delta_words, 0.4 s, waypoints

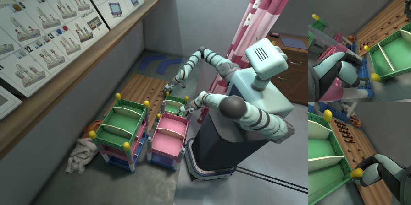R 135 869 846, -3 100 -3, -99 -3 -11, 18, tips 12 24 105, 20 55 106, 5 55 105. L 211 790 569, 0 100 -1, 100 0 4, 37, tips 12 -14 104, 20 -64 105, 6 -64 105. Base. Camera 935, 2 76 65, 100 -3 0

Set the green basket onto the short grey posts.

R down 2 away 1 tipaway 0 close 15t502519494i498489497m500493497 L down 63 near 2 tipaway 0t500498500i500501500m500501500 B500500500
